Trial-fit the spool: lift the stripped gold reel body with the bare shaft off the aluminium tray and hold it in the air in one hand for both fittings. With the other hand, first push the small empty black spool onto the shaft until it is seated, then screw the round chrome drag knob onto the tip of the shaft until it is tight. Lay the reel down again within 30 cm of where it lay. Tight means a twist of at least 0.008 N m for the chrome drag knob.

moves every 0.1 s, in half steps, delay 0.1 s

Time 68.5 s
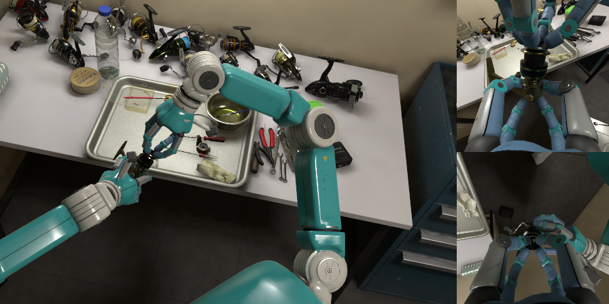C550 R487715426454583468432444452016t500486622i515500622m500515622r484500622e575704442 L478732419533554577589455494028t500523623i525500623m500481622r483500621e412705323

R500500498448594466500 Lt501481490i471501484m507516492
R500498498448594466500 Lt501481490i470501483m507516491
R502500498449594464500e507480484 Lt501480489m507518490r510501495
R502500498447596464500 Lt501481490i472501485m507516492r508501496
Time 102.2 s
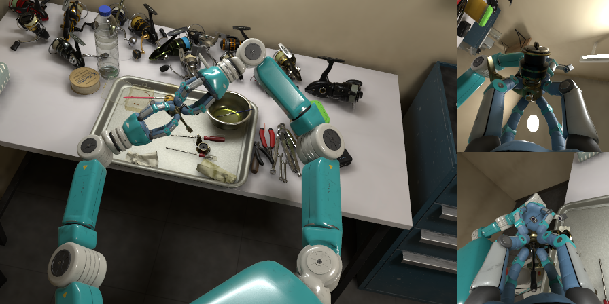C550 R500720468426544449533590529019t500485624i517500624m500517623r483500623e589731453 L495723464584462538457495590027t500522622i525500622m500482621r484500621e452754372

Rt500506500i494500500m500495500r506500500 Lt501476486m507525484
Rt500506500i494500500m500494500r506500500 Lt501476486m508525484
Ri494500499m500494499r506500499 Lt501476486m508525484
Rt500501499i493500499m500499499r501500499 Lt501476486m508525484
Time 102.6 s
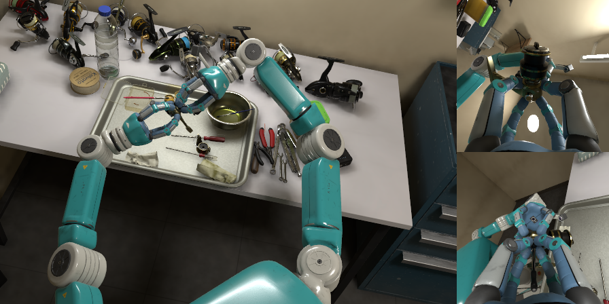C550 R501720468426544449533590529008t500491624i511500624m500513624r489500624e589731453 L495723464584462538457495590027t500522622i525500622m500482621r484500621e452754372

Rt500511493i487500492m500486492r513500492 Lt501476486m508525484
Rt500519487i476500482m500475482r525500482 Lt501476486m508525485
Rt500522485i472500478m500470479r529500479 Lt501476486m508525485
Rt500520486i474500479m500471479 Lt501476486m508525485
Rt500520486i473500479m500470478r528500479 Lt501487494i481500492m502514494r508500497
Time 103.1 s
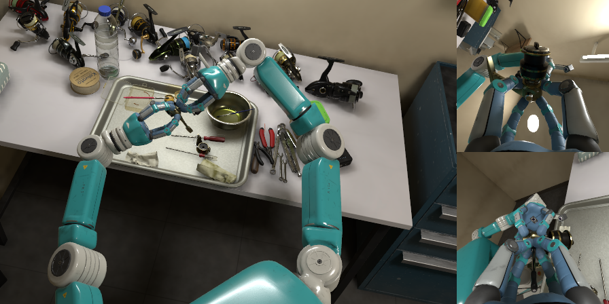C550 R501720468426544449533590529004t500494623i507500623m500511623r491500623e589731453 L495723464584462538457495590027t500522622i525500622m500482621r484500621e452754372

R502498498r528500479 Lt500499500i499500500m500501500r501500500
Rt500520485i473500478m500469477r529500478 Lt500502500i501500500m500499500r499500500
R502498498t500521485i472500477m500469476r529500477 Lt500502500i502500500m500498500r497500500
Rm500468476r530500477 L496498496t500503500i502500500m500497500r496500500
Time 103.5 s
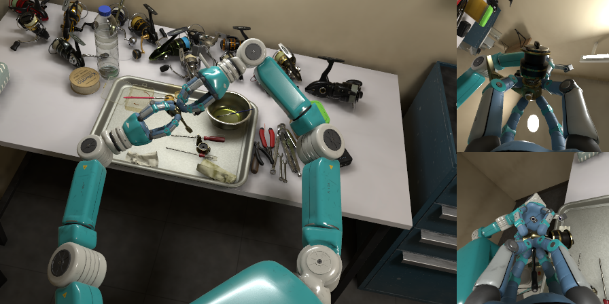C550 R501720468426544449533590529004t500494623i507500623m500511623r491500623e589731453 L495723464584462538457495590031t500525623i528500623m500480622r483500621e452754372

Rt500521485i471500477r530500476 L488502493t500507500i507500500m500489500r488500501
Ri471500476m500467474r531500475 L471510484t500511500i510500500m500486501r485500502
L454518470t500508500i510500500r486500502
L449518454i503500500
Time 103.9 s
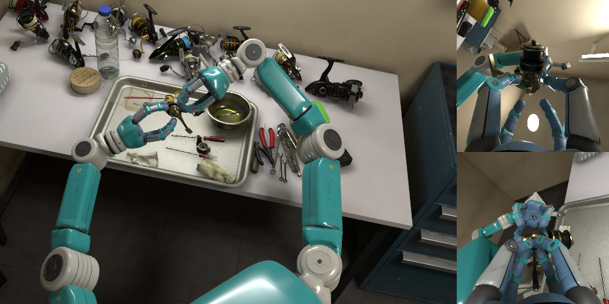C550 R501721468426544449533590529004t500495622i507500622m500512623r491500622e589731453 L491724461584461538457495590050t500533623i536500623m500470623r472500622e448757370

L459510433i499500500m500496500r495500500
R502494502 L468500415i497500500m500498500r497500500
R503496514 L477492406
R494504524504500496500i472501477m499467474r530501476 L487488401
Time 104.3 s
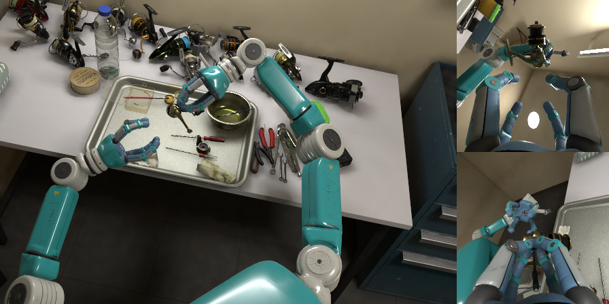C550 R501720469426544449533590529004t500495622i507500622m500512623r491500622e589731453 L482727446584462539457496590057t500535623i537500623m500465623r465500623e430770359

R474522520511500487500i471501477r530501476 L491488401
R461536509520502479500i471501476m499467473r530501476 L491488411
R460538503526502474500i471501476m499467473r530501476 L493490435
R466532501526502472500i471501476m499466473r530501476 L497492460
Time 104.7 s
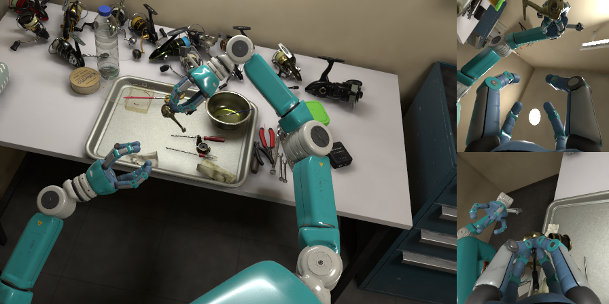C550 R495727473431557455543582538004t500495623i507500622m500512623r491500622e581729453 L480725426584462539457496590057t500535623i536500623m500465623r465500623e416776344

R466528499526502472500i471502476m499466473r530502476 L500494480
R468526500528502470500i471502476m499466473r530502476
R470524498528500470500i471502476m499466473r530502476
R472524500526500470500i471502476m499466473r530502476
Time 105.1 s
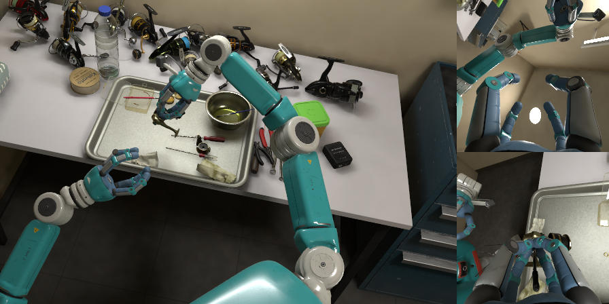C550 R487735473446579471559560553004t500495623i507500622m500512623r491500622e570724450 L479725423584462538457495590057t500535623i536500623m500465623r465500623e414777341

R472528500526500470500i471502476m499466473r530502476
R470528502526500470500i471502476m499466472r530502476
R470532504527500468500i471502476m499466472r530502476
R468536504524500470500i471502476m499466472r530502476
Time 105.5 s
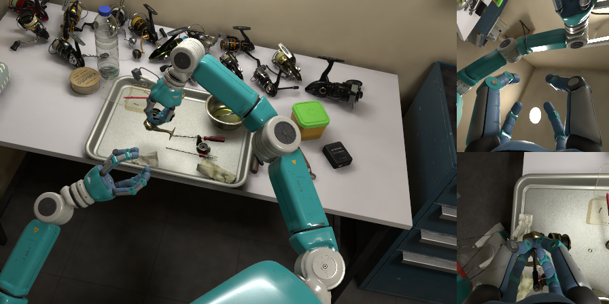C550 R481742474466593488570533563004t500495623i507500622m500512623r491500622e558720446 L479725423584462538457495590057t500535623i536500623m500465623r465500623e414777341

R467544508522500472500i471502476m499466472r530502476
R469544512518500477500i471503476m499466472r530503476
R475538510511500489500i471503476m499466472r530503476
R483524507t499520485i471503476m499466472r530503476
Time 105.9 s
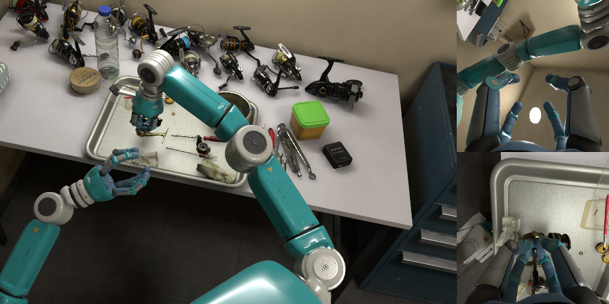C550 R474753477485599503574510566004t500495623i507500622m500512623r491500622e541722437 L479725423584462538457495590057t500535623i536500623m500465623r465500623e414777341

R494510504t499520485i471503476m499466472r530503476
Ri471503476m499466472r530503476
Ri471503477m499466472r530503476
Rt499520486i472503477m499466472r530503476
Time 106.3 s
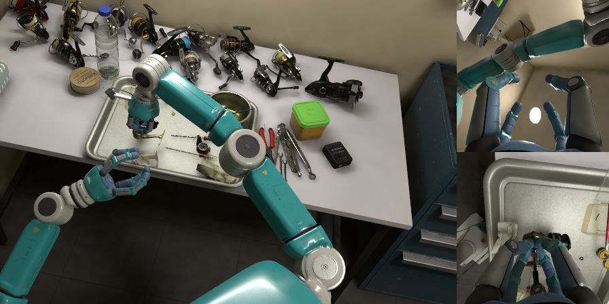C550 R472756477485599504575509566004t500495623i507500622m500512623r491500622e537724435 L479725423584462538457495590057t500535623i536500623m500465623r465500623e414777341

Rt499520486i472503477m499466472r530503476
Rt499520486i472503477m499466472r530503476
R500502500500496500500t499520486i472503477m499466472r530503476
R496516502500488500500t499520486i472503477m499466471r530503476
R494526504500484500500t499520486i472503477m499466471r530503476
R496524504500488500500t499520486i472503477m499466471r530503476
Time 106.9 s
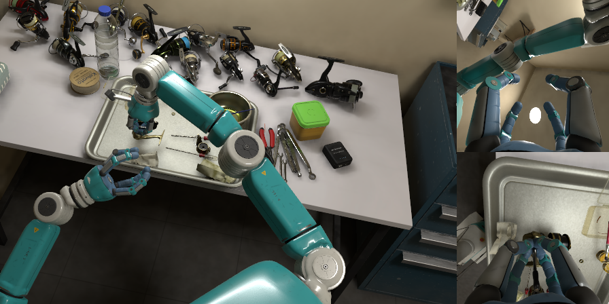C550 R472758478484599503572509569004t500495623i507500622m500512623r491500622e537725435 L479725423584462538457495590057t500535623i536500623m500465623r465500623e414777341

R496520500500494500500t499520486i472503477m499466471r530503476
R498516500t499520486i472503477m498466471r530503476
R500510500t499520486i472503477m498466471r530503476
R502502498t499520486i472504477m498466471r530503476
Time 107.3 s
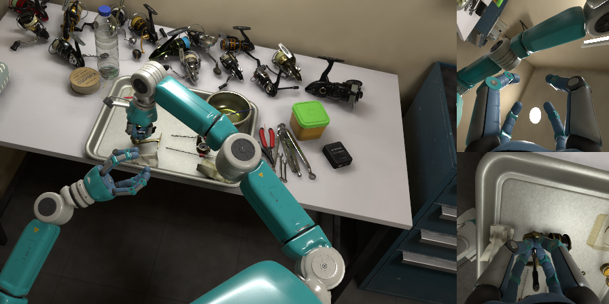C550 R471763478484599502568510573004t500495623i507500622m500512623r491500623e536728436 L479725423584462538457495590057t500535623i536500623m500465623r465500623e414777341

Rt499520486i472504477m498466471r530503476
Rt499520486i472504477m498466471r530504476
Rt499520486i472504477m498466471r530504476
Rt499520486i472504477m498466471r530504476
Rt499520486i472504477m498466471r530504476
Rt500512492i482502488m499477485r520502487
Rt500502499i496501498m500495498r504501498
Rt500499500i501500500m500501500r499500500
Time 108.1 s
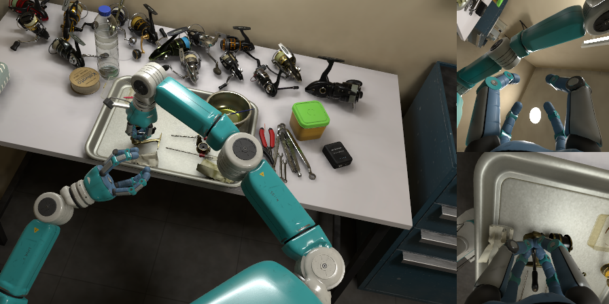C550 R471764478484599502568509573006t500494623i508500623m500513624r490500623e537728436 L479725423584462538457495590057t500535623i536500623m500465623r465500623e414777341

Rt500497500i502500500m500502500r498500500
Rt500497500i503500500m500503500r497500500
Rt500492500i506500500m500505500r494500500
Rt500484500i516500500m500515499r485500500
Rt500484500i517500500m500520499r486500500
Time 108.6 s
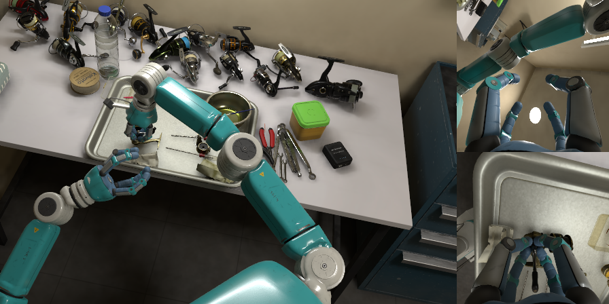C550 R471764478484599502568509573015t500488623i512500623m500516623r486500623e537728436 L479725423584462538457495590057t500535623i536500623m500465623r465500623e414777341

Ri512500500m500520498
Rm500510499
Rt500498500m500498501
Rm500493501
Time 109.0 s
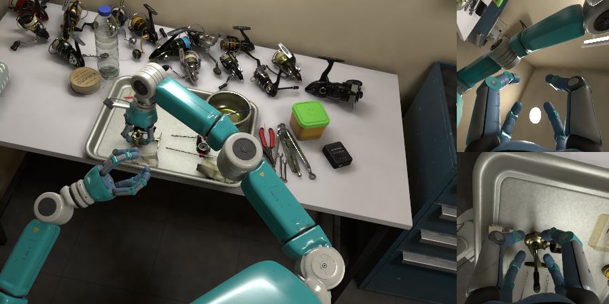C550 R471764478484599502568509573047t500474623i526500623m500534622r474500623e537728437 L479725423584462538457495590057t500535623i536500623m500465623r465500623e414777341

Rm500493501
hold
R502494498
hold
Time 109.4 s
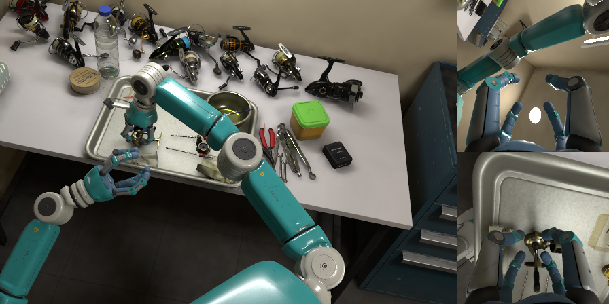C550 R471764478484599502568509573041t500473623i526500623m500527623r473500623e537728437 L479725423584462538457495590057t500535623i536500623m500465623r465500623e414777341

hold
hold
R502492500
R504480498
R506466496
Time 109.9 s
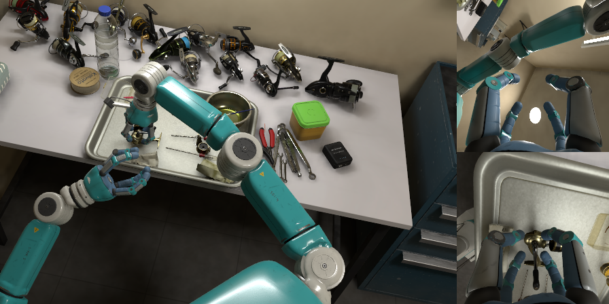C550 R471763479484599502568510573040t500473623i526500623m500527623r473500623e536728436 L479725423584462538457495590057t500535623i536500623m500465623r465500623e414777341

R508450497502500502500
R512438495506498504500e520460502
R523426494510500507500e555454518
R535426489511500509500
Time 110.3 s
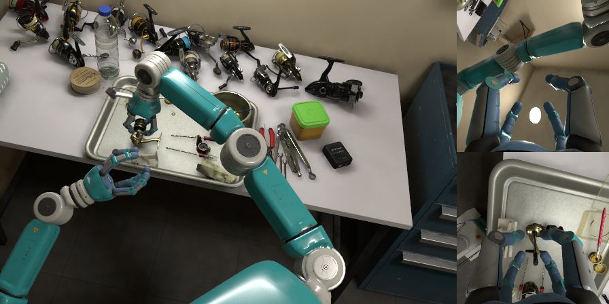C550 R473752478482598504567509574040t500473623i526500623m500527623r473500623e538722435 L479725423584462538457495590057t500535623i536500623m500465623r465500623e414777341

R545446485511500511500
R554464480509500509500
R562472477507500509500
R566472473509500509500
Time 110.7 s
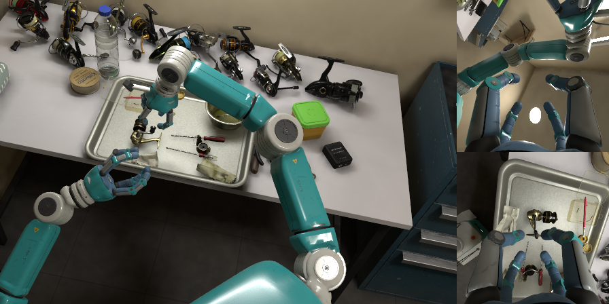C550 R484741475475596512567508574040t500473623i526500623m500527623r473500623e558715443 L479725423584462538457495590057t500535623i536500623m500465623r465500623e414777341

R560476474508500507500
R544480479504498504500
R525488488
hold
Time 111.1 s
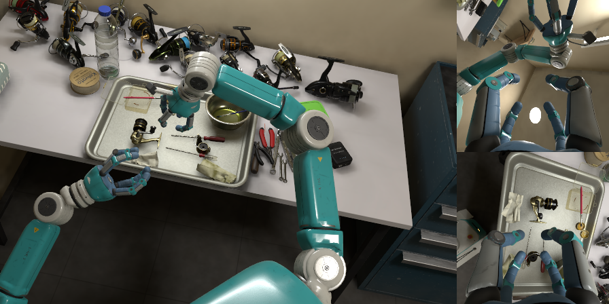C550 R495737471470594517566507575040t500473623i526500623m500527623r473500623e576713447 L479725423584462538457495590057t500535623i536500623m500465623r465500623e414777341

R502496498
hold
hold
hold
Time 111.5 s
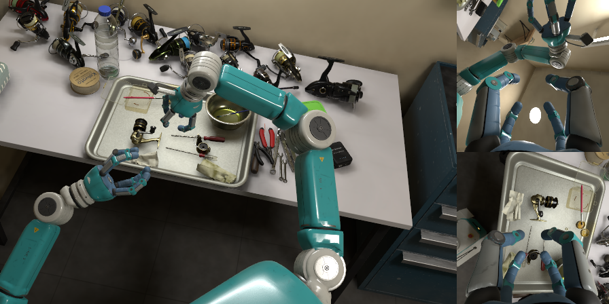C550 R496737471471594517566507575040t500473623i526500623m500527623r473500623e577713447 L479725423584462538457495590057t500535623i536500623m500465623r465500623e414777341

hold
hold
hold
hold
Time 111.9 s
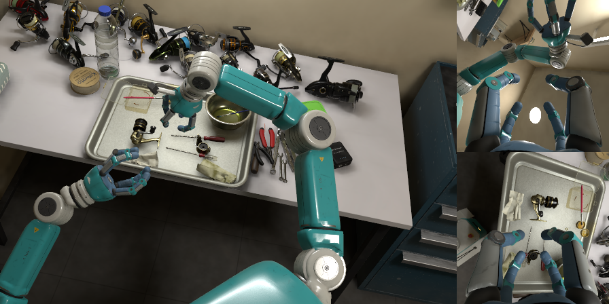C550 R496737471471594516566507575040t500473623i526500623m500527623r473500623e577713447 L479725423584462538457495590057t500535623i536500623m500465623r465500623e414777341

done
